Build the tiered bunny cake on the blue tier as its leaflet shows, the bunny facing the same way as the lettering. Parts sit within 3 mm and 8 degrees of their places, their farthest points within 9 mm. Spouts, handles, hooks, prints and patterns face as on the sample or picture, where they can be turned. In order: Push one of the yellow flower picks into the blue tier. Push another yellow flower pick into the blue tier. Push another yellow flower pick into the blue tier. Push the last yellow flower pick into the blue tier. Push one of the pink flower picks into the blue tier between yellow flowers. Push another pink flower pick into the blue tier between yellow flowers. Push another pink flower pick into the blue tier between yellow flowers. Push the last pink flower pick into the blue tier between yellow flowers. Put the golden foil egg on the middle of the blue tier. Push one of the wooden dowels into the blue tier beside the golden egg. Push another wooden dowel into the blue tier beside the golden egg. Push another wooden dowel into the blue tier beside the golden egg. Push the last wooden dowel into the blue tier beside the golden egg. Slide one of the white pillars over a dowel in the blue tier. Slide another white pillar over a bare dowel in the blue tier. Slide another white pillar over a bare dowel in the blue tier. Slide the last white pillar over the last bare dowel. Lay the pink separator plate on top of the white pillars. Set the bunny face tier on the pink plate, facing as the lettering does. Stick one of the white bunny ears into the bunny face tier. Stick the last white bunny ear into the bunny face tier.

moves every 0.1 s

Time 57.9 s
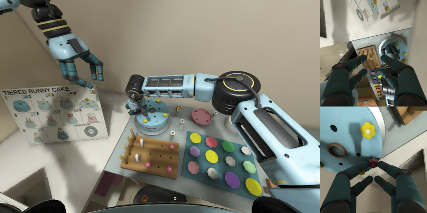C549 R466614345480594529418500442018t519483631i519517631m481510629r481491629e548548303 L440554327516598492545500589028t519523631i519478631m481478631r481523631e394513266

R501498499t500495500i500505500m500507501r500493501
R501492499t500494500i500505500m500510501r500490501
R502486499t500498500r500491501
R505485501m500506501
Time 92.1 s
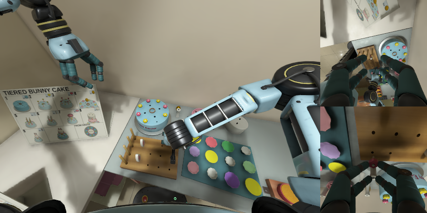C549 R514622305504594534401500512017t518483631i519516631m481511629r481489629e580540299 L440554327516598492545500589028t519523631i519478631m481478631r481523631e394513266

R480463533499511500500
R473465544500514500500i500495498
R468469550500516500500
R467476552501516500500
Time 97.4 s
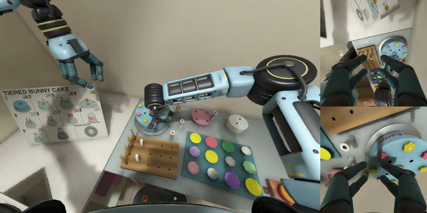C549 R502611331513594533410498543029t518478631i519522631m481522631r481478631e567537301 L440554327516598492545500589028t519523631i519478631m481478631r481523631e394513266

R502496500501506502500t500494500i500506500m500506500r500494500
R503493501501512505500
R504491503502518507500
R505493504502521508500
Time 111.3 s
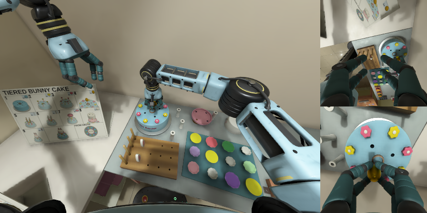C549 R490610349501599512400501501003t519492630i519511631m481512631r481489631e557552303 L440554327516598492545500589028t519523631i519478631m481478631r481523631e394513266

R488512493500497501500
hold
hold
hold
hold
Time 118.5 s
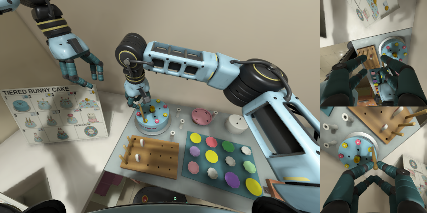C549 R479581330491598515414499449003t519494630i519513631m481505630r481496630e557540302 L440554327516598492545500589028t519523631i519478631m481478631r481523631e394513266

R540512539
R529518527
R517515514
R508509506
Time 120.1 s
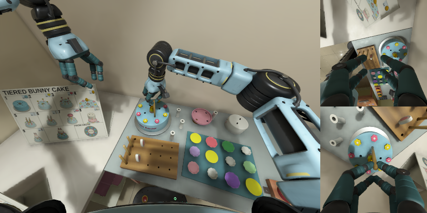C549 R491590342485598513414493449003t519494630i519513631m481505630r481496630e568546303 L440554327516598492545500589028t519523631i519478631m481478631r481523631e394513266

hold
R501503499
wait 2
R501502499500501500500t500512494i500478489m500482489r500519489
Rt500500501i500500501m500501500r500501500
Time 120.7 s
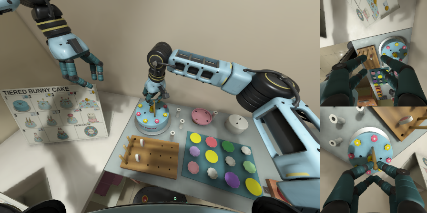C549 R491591342485598513414493449003t519494630i519513631m481505630r481495630e568547303 L440554327516598492545500589028t519523631i519478631m481478631r481523631e394513266

Rt500498500i500502500m500502500r500498500
R501501499t500496500i500504500m500503500r500496500
R500493498500500500500t500494500i500505499m500506500r500492500
R499485498t500493500i500505499m500506500
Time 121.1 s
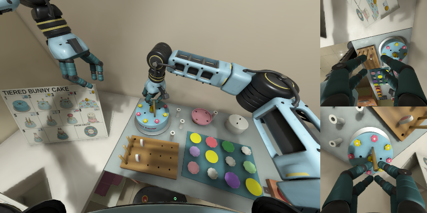C549 R491591342485598513414493450012t519490630i519517631m481509630r481491630e568546302 L440554327516598492545500589028t519523631i519478631m481478631r481523631e394513266

R498479497500499500500i500501500m500505501r500494501
R498479497t500497500i500497500m500503500
R499485498t500499501m500502501
Rr500498500
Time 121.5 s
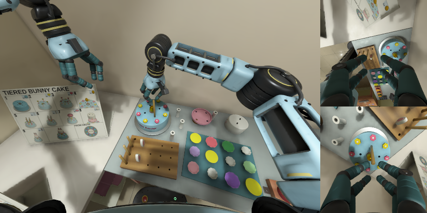C549 R490585342485598513414493449017t519484631i519517631m481514631r481486631e567544303 L440553327516598492545500589028t519523631i519478631m481478631r481523631e394513266

hold
Rr500499500
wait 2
Rt500505500i500496501m500494500r500505500
R500500500
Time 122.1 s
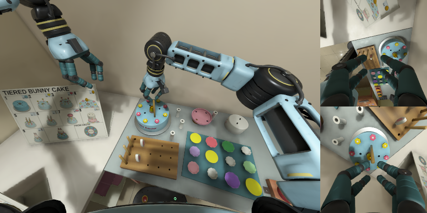C549 R490584342485598512414493449014t519485631i519515631m481514632r481485631e567543302 L440553327516598492545500589028t519523631i519478631m481478631r481523631e394513266

Rt500506500i500496500m500494500r500505500
Rt500506500i500494500m500494500r500505500
R501499500t500506500i500494500m500494500r500505500
R501501499t500505500i500495500r500505500
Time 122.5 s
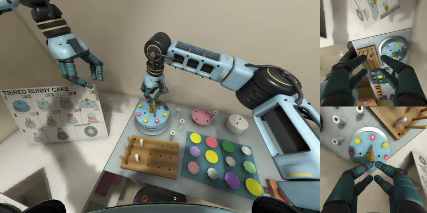C549 R490585342485598512414493449000t519493631i519509631m481507632r481491631e566543302 L440554327516598492545500589028t519523631i519478631m481478631r481523631e394513266

R501507499t500501500m500498500r500503500
R501516499t500508496i500488495m500488494r500511495
R502523499t500516491i500477487m500476486r500523487
R502528498t500511495i500482491m500482490r500517491
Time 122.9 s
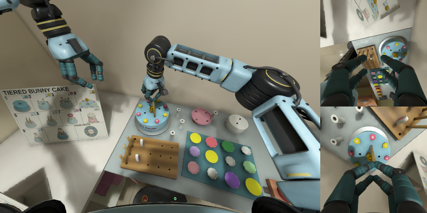C549 R489587342485598513414493449000t519496630i519508631m481505631r481494631e567545303 L440553327516598492545500589028t519523631i519478631m481478631r481523631e394513266

R502531498i500483492m500484491r500516492
R502532499i500482491m500482490r500517491
R502532500t500511494i500481490r500518490
R502530499t500512494i500480489m500480489r500519489
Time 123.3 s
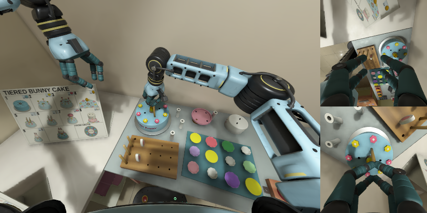C549 R490596342485598512414493449000t519497630i519507631m481504631r481494631e567549303 L440554327516598492545500589028t519523631i519478631m481478631r481523631e394513267

R501523499t500513494i500479489m500479488r500520489
Rt500513493i500478488m500478487r500521488
Rt500514493i500477487m500477486r500522487
Rt500515492i500475486m500476485r500523486
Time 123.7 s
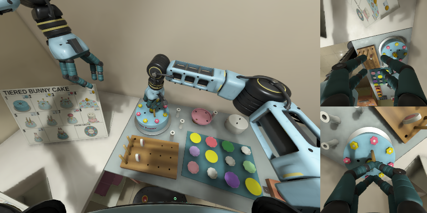C549 R490600342485598512414493449000t519497630i519507631m481504631r481494631e568551303 L440554327516598492545500589028t519523631i519478631m481478631r481523631e394513267

Ri500474485m500475484r500524485
Rt500516491i500473484m500474483r500526484
R501501499t500513493i500477487m500477486r500522487
R500492498t500499498i500492495m500494495r500506495
R494484490t500484501i500511500m500513500r500488500
R485479478501500499500t500479501i500518500m500520500r500481500
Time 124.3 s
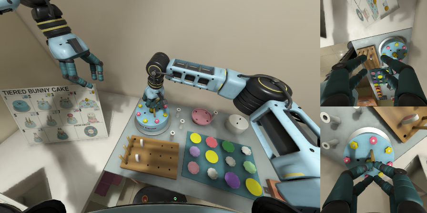C549 R489598340485598512414493449006t519488630i519510630m481509630r481490630e567550303 L440554327516598492545500589028t519523631i519478631m481478631r481523631e394513266

R474480463m500519501r500483501
R465486451501500498500
R459494445501500497500
R457500442501500497500
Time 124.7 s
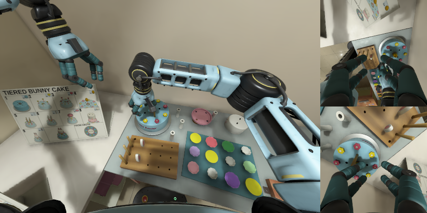C549 R478593326488598514414496449033t519475631i519524631m481525631r481476631e561547303 L440553327516598492545500589028t519523631i519478631m481478631r481523631e394513266

R457507442501500497500
R459512443501500498500
R465517450501500498500
R474520462
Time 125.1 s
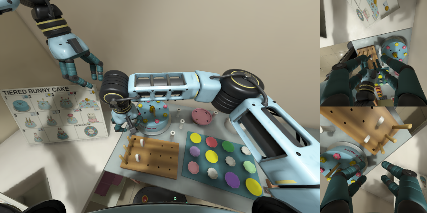C549 R465598309491598515414500449034t519475631i519525631m481525631r481475631e548546303 L440553327516598492545500589028t519523631i519478631m481478631r481523631e394513266

R484518476
R492512488500500500500
hold
hold
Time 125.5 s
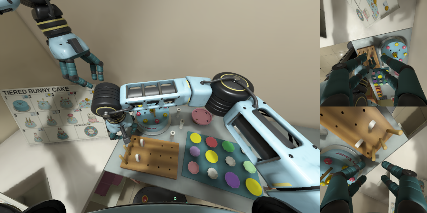C549 R462602305492598515414500449034t519475631i519525631m481525631r481475631e543548302 L440554327516598492545500589028t519523631i519478631m481478631r481523631e394513266

hold
hold
R501506499t500505500i500495500m500494500r500505500
R501513499
R501518499t500505500m500494500
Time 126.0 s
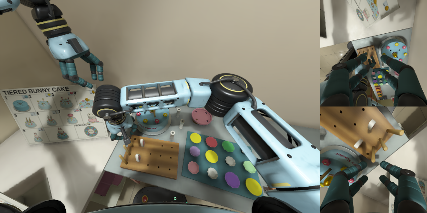C549 R462603305491598515414500449027t519479631i519522631m481522631r481478631e543548302 L440553327516598492545500589028t519523631i519478631m481478631r481523631e394513266

R501519499t500505500i500496500m500494500r500505500
R501516499t500505500i500496500m500494500r500505500
R501512499t500505500i500496500m500494500
Rt500505500i500496500m500494500r500505500
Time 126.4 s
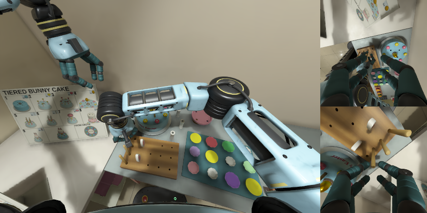C549 R462609305491598515414500449016t519485631i519517631m481514631r481484631e543551302 L440554327516598492545500589028t519523631i519478631m481478631r481523631e394513266

Rt500505500i500496500m500494500r500505500
Rt500505500i500496500m500494500r500505500
Rt500505500i500496500m500494500r500505500
Rt500505500i500496500m500494500r500505500
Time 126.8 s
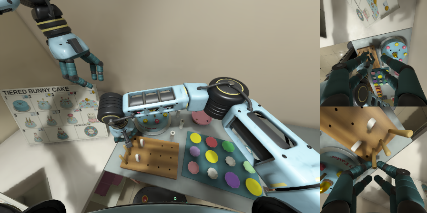C549 R462609305491598515414500449007t519490631i519514631m481507631r481490631e543551302 L440554327516598492545500589028t519523631i519478631m481478631r481523631e394513266

R501498499t500499500i500501500r500505500
R501487499r500505500
R501475499t500503499i500497499m500498499r500501499
R501463499t500513495i500482493m500483491r500515492
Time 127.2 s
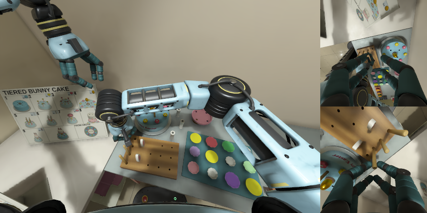C549 R462605305491598515414500449007t519491631i519514631m481505632r481492631e543550302 L440554327516598492545500589028t519523631i519478631m481478631r481523631e394513266

R502457502t500522489i500469483m500470480r500528482
R506458513t500526484i500461474m500464471r500535473
R510461527
R515466544
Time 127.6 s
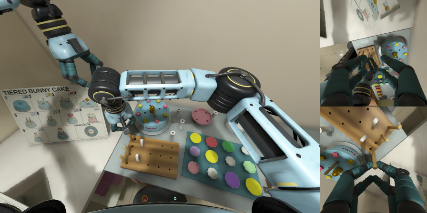C549 R463592310491598515414500449003t519493630i519512631m481503631r481494630e544544302 L440553327516598492545500589028t519523631i519478631m481478631r481523631e394513266

R519471555
R521476563i500462473
R522481566
R523488567
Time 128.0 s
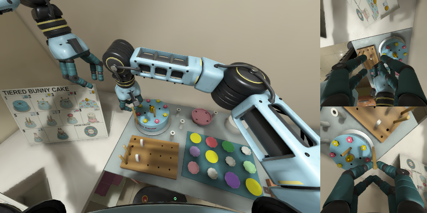C549 R469585330491599514414500449003t519493630i519512631m481503631r481494630e547541302 L440554327516598492545500589028t519523631i519478631m481478631r481523631e394513266

R522494564
R519503553
R514510538
R509510521
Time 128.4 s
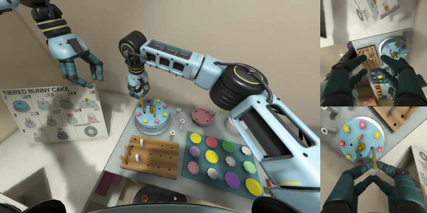C549 R475585347491599514414500449003t519493630i519512631m481503631r481494630e546542302 L440554327516598492545500589028t519523631i519478631m481478631r481523631e394513266

R504507509
R502502502
hold
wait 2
R503502500499500502500
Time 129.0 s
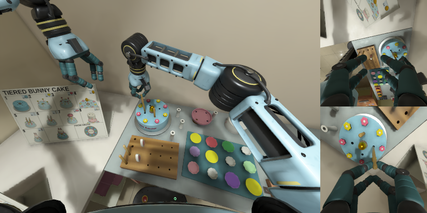C549 R475587348491598515414500449003t519493630i519512631m481503631r481494630e546543302 L440554327516598492545500589028t519523631i519478631m481478631r481523631e394513266

R504504501498500503500
R504507501498500503500
R503508500
R502510499
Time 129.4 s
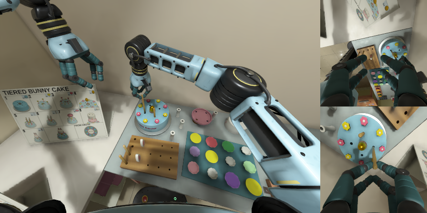C549 R476588349489598513414497449003t519493630i519512631m481503631r481494630e548544302 L440554327516598492545500589028t519523631i519478631m481478631r481523631e394513266

R501510498
R501508498
R501504499
hold
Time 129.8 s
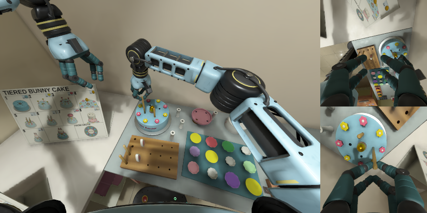C549 R476591349488598513414497449003t518493630i519512631m481503631r481494630e548545303 L440553327516598492545500589028t519523631i519478631m481478631r481523631e394513266

hold
hold
hold
Rt500513494i500479489m500480488r500519489
R501501499500501501500t500501500i500501500m500500499r500501500
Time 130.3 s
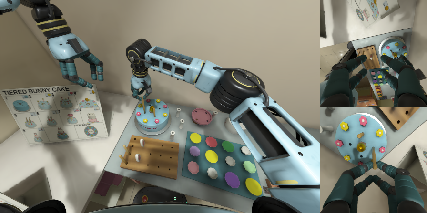C549 R476591349488598513414497449004t518493630i519513631m481503631r481493630e548545303 L440554327516598492545500589028t519523631i519478631m481478631r481523631e394513266

Rt500498500i500502500m500502500r500498500
R501500499t500496500i500503500m500504500r500496500
R501493498t500493500i500504500m500509500r500494500
R500486497501499500500t500493500i500505500m500509500r500494500
